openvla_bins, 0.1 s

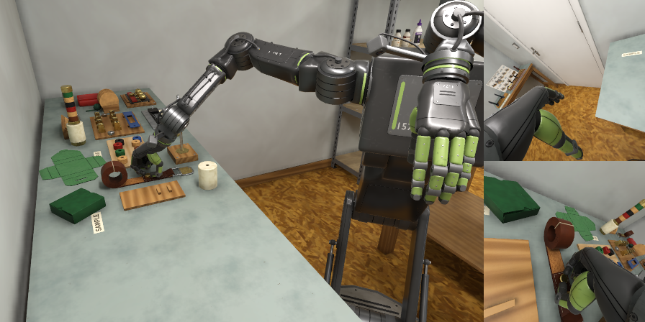R -293 49 1078, 0 89 46, -96 -13 25, 7, tips 17 29 106, 18 60 108, 6 43 74, -9 40 66, -21 39 59. L 266 19 524, -1 89 45, 32 -43 85, 96, tips 15 12 123, 21 -106 124, 4 -106 125, -13 -107 122, -28 -104 102. Base. Camera 1400, 1 -89 -45

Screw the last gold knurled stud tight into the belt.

128 129 129 128 128 128 8 128 128 128 128 128 128 128 128 127 127 128 127 128 128 127 128 128 128 128 128 128 255 128 128 128 128 128 128 128 128 128 128 128 128 128 128 128 128 128 128
